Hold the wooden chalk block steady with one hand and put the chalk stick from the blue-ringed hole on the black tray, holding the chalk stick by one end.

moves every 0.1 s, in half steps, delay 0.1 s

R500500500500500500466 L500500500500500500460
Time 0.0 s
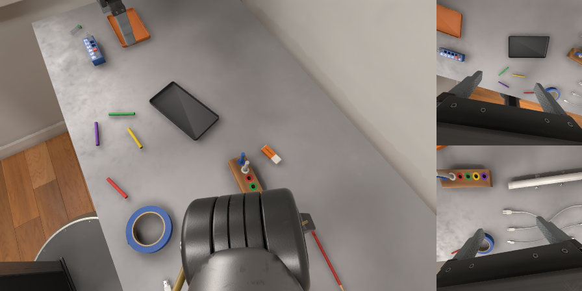C566 R507622249500600500557500418110e493531193 L444590360500600500557500418110e382509358

R500502503501496498500 L506504495500504497460
R504504505503492500500 L517510488500508493460
R507506510506484499500 L530516480500514487460
R511508516510478497500 L543522470500518480460
R513512520512474497500 L552526464500522477461
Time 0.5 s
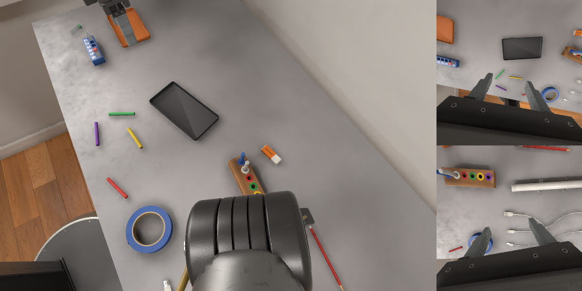C566 R508623251501600503564502423076e493531193 L448593357507600500551496414062e382510359

R514512521512472497500 L556530459499526474500
R515512524512470497500 L559528459499526474500
R513512522514470495500 L559528459498526473500e507526510
R513512522514470495500 L559530459499526472500
R514512521512470497500 L557528458501526473500
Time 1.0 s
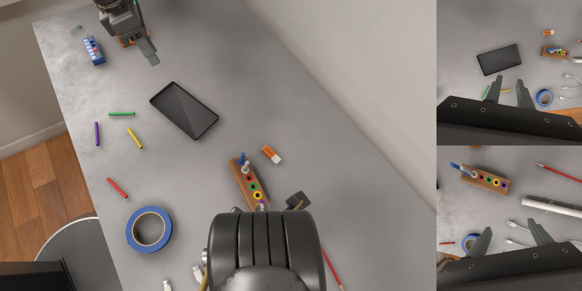C566 R512626257502599515583507444076e494535191 L464600346529596494527486405030e384517362

R514512521512470497500 L557528458499526474500
R511512521514470495500 L557528458499528474500
R513514522514470495500 L556528459501526473500e515540504
R513512522512470497500e502510501 L557528458499526472500e516542502
R513512522512470497500e502508504 L555530457499528472500e516548502
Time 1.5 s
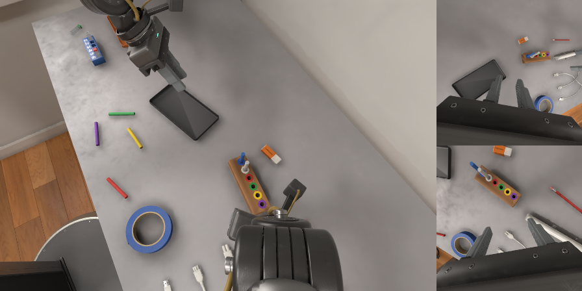C566 R516630263499596527595509471076e495539190 L479608335548586485499483401030e388527363

R510514523514470495500e502512504 L556530459501526473500e518550499
R511518521512470497500 L554530458499526474500e521554496
R513516522512470497500 L554530458499526474500e524556491
R513516522514470495500 L553534457501526473500e524558488
R511520521514470495500 L551534459499526472500
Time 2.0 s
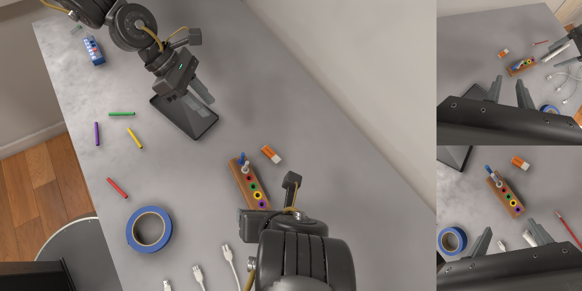C566 R519634269493593537600507500076e495542193 L494616323562573470471486405030e394541362

R511524521512470497500 L551536459498528473500
R513530522512470497500 L550540460499526474500
R513538522512470497500 L546548462499526474500
R511546521512474497500 L540552467499524474500
R511544518510480497500e497548528 L531550473501520478500
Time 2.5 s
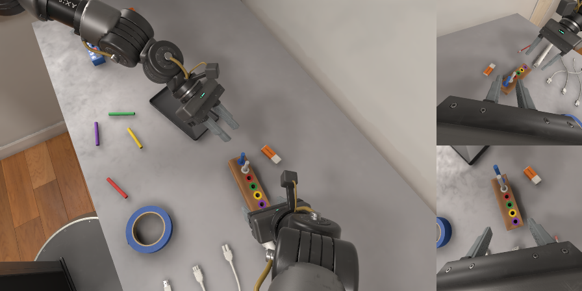C566 R523642275484588544596503529076e496550198 L507627312568557453447494416030e401559355

R508532513507486498500e497538520 L520538480501514486500
R502516507504492498500e500524510 L511520488499508492500
R499506502e502508504
hold
R499498502500500500500
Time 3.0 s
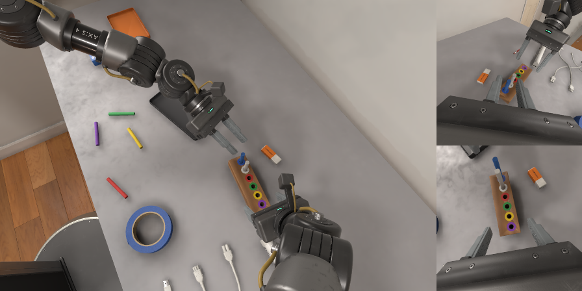C566 R524648277481587546593500538076e495558203 L511634308568550447439500421030e405572348

hold
hold
R499508502
R495518506
R492528511
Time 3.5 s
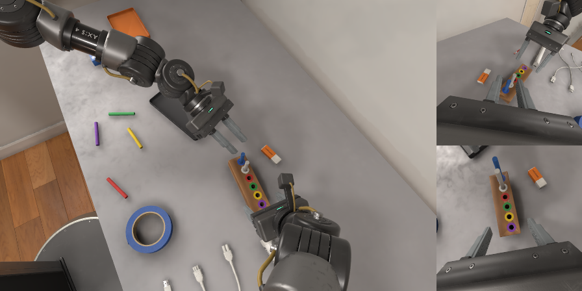C566 R524649277481587546593500538076e495558204 L511634308568550447439500421030e404572348

R490538513
R492536511
R493528510
R498516506
R499506502
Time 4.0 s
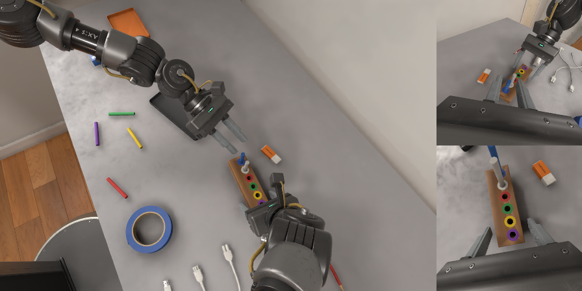C566 R522658281481587546592500538076e494565208 L511634308568550447439500421030e404572348

hold
hold
R500500500500500500460 L501502498
R500500500500500500460 L504510495
R500500500500500500460 L506520492
R500498500500500500460 L511528488
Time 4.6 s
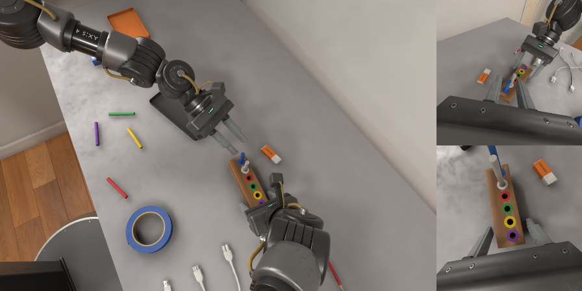C566 R522658281481587546593500538064e494566208 L511635308568550447439500421030e405573347

R500498500500500500460 L514532485
R500498500500500500490 L511528488
R500498500500500500490 L509520492
R500498500500500500490
hold
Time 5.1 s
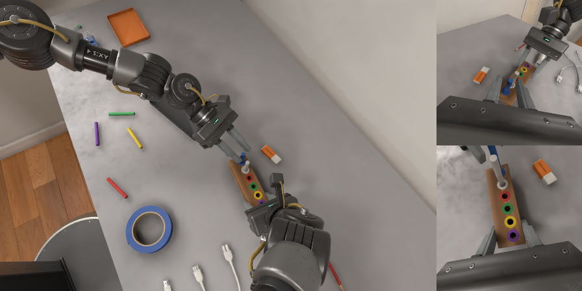C566 R522658281481587546593500538050e494566208 L514642305568550447439500421030e407580340

hold
hold
L500500500
hold
hold
hold
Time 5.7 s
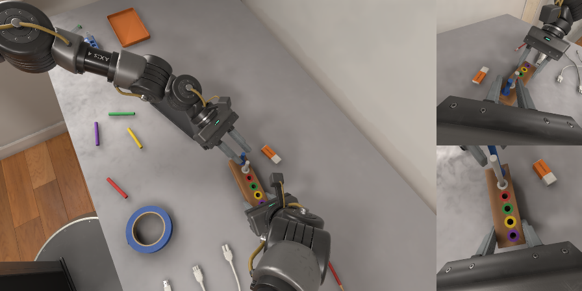C566 R522658281481587546592500538050e494566208 L514643305568550447439500421030e408580340

hold
hold
hold
hold
L499500502501500498470
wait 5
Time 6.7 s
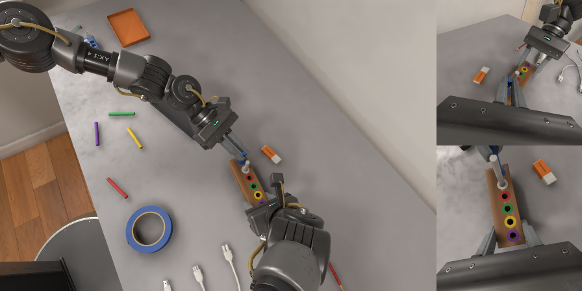C566 R522658281481587546593500538050e494566208 L514643305569550447439500421009e407580340

L500490500
L500472500
L500456500
L498448499e500454520
L494444505505502504500
L484446515511504508500
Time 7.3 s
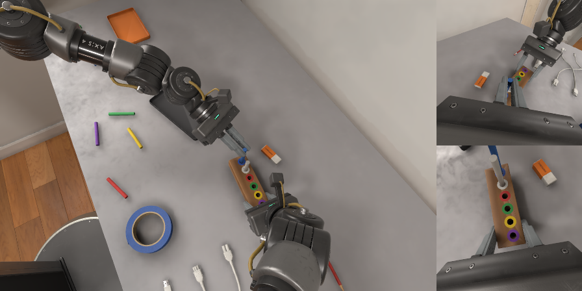C566 R522658281481587546593500538050e494566208 L514635305569550447439500421009e407573343

L472464524519508514500
L463492532526512519500
L458510539529512522500
L458518539529512522500
L458518539529512522500
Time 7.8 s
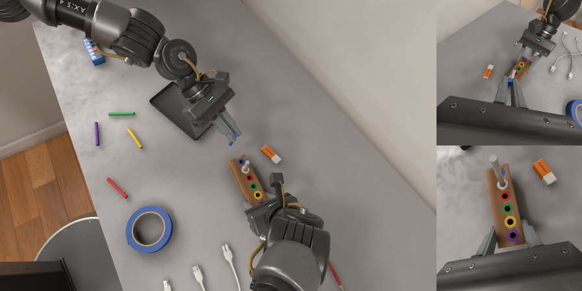C566 R522658281481587546592500538050e494566208 L507628312557568454433506426009e407556347

L458518539529512522500e508468486
L458518539530512523500e509482484
L458518539530512523500e513484477
L458518539530512523500e514488478
L459514541531514521500e515492471
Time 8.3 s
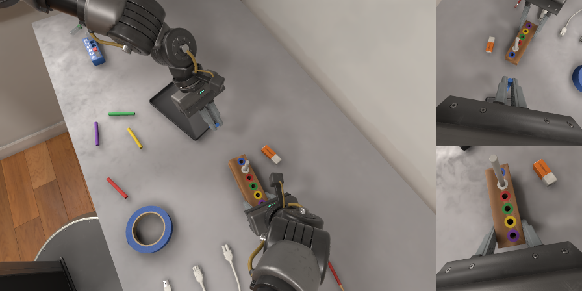C566 R522658281481587546593500538050e494566208 L496633323537588470423511437009e409549344

L457516540530514523500e517496470
L457516540530512523500e519498469
L457514540529512522500e517508468
L459516541529512522500e520516467
L457516540530512523500e520518460
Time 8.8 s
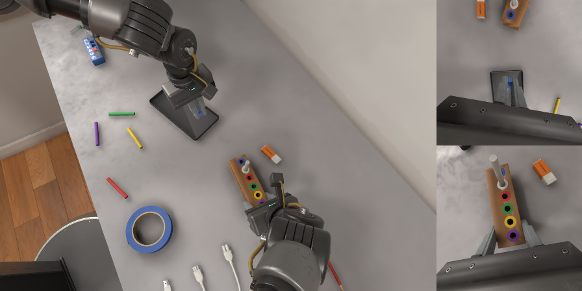C566 R522658281481587546592500538050e494565208 L485637335517598492414511450009e412548337

L457516540531512521500e515520461
L459518541531512521500e516526462
L457522543530512523500e519528459
L459536541529512522500e513538460
L461552538528512519500
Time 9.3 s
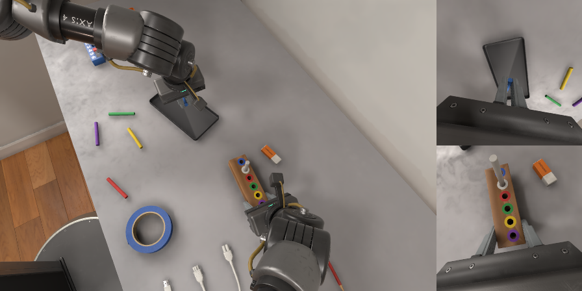C566 R522658281481587546592500538050e494566208 L474642346498598519408505462009e416553328

L468558529522508514500
L480550520516506509500
L490532510
L495514504503502502500
hold
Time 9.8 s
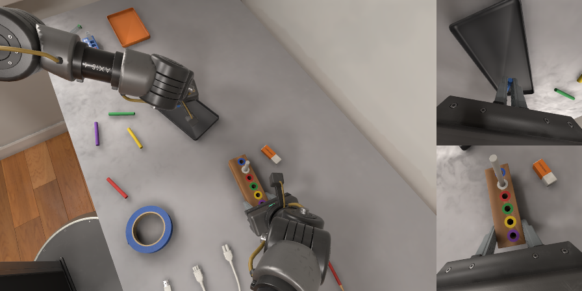C566 R522658281481587546592500538050e494565208 L467654354489593536405501469009e418565321

hold
hold
L500508500
L500516500
L498520499
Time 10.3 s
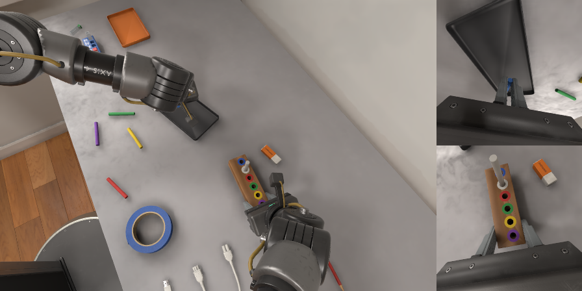C566 R522658281481587546592500538050e494565208 L467655354488592536405500469009e418567320

L500516500
L500510500
hold
hold
hold
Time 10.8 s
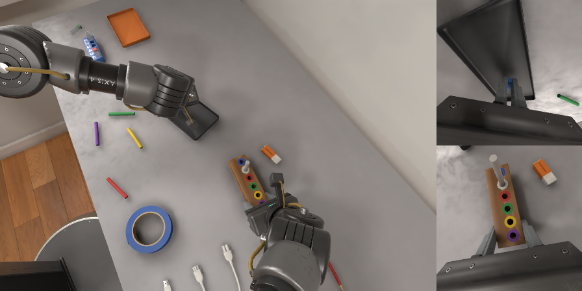C566 R522658281481587546592500538050e494565208 L467659354488592536405500469009e418571318

L500500500500498500517
hold
L498500499500500500500
hold
L498490499
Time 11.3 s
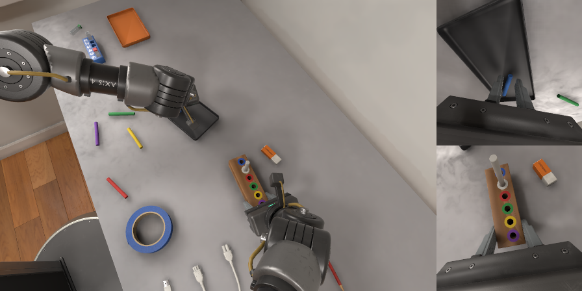C566 R522658281481587546592500538050e494565208 L467659354488592536405500469026e418572317

L498472499
L501448498
L501424496
L500412493
L500408493
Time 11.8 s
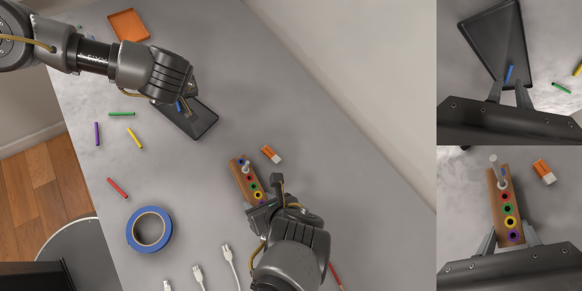C566 R522658281481587546592500538050e494565208 L467646353488592536405500469026e418562321

L502422491
L500442493
L500468497
L498486499
hold
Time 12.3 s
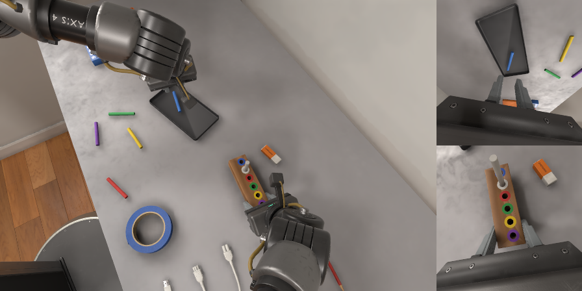C566 R522658281481587546592500538050e494565208 L467630351488592536405500469026e417548324

hold
hold
R498498499500500500526
L499500502
hold
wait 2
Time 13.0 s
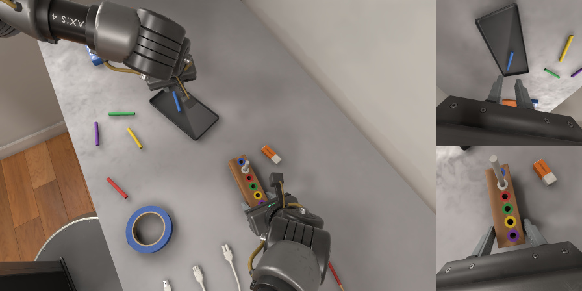C566 R522658281481587546592500538068e494565208 L467630351488592536405500469026e417548324

R500500500
R501490498
R503474492
R506452485
R506430479
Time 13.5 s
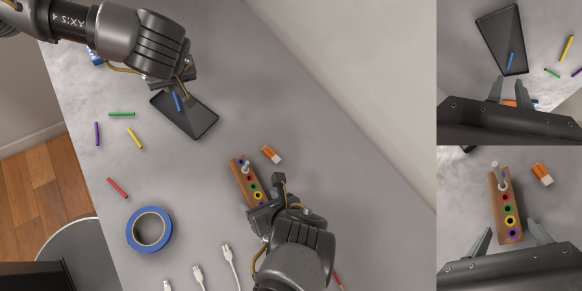C566 R523654279481587546593500538076e494563207 L467630352488592536405500469026e417548324

R506414482
R505412486
R503424492 L500500500
R501446496
R501470496e498474496
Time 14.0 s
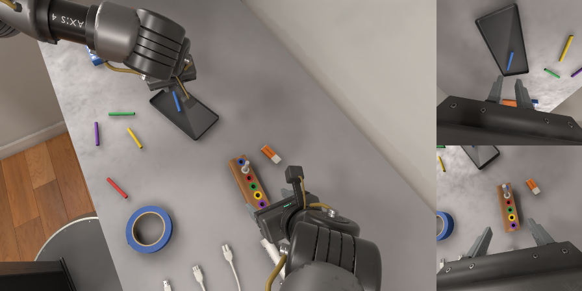C566 R524633276481587546593500538076e496550199 L467630351488592536405500469026e417548323

R500488497
R500496500
hold
hold
hold
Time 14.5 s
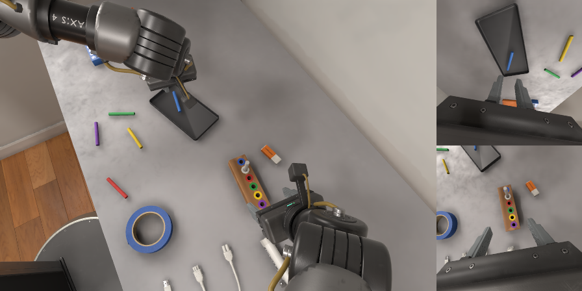C566 R524631275481587546592500538076e495546198 L467630351488592536405500469026e417548323

hold
hold
hold
hold
hold
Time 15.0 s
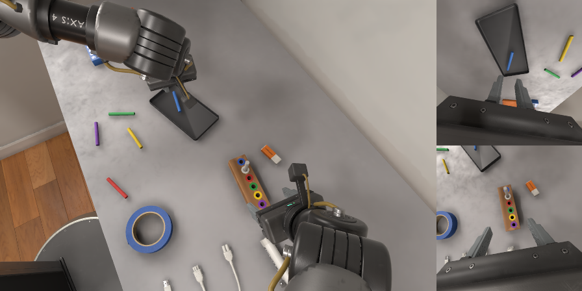C566 R524631275481587546592500538076e495546198 L467630351488592536405500469026e417548323

done
